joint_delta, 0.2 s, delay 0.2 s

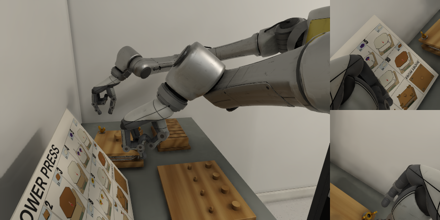R joints 59 47 -57 84 48 -63 47, 801 -247 162, -1 0 -100, 100 8 -1, 12, tips 15 30 135, 17 71 135, 7 47 80, -11 44 71. L joints 76 60 -88 124 40 -64 86, 627 140 193, 0 0 -100, -99 17 0, 0, tips 23 -48 87, 19 -51 134, 6 -47 81, -11 -44 72. Torso joints 740. Base. Camera 599 571 454, -5 -94 -33, -100 5 2

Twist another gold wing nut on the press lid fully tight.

R502475491424547577382499t500500500i500500500m500500500r500500500 L500501500501500500500500t500500500i500499501m500500500r500500501 B500500500
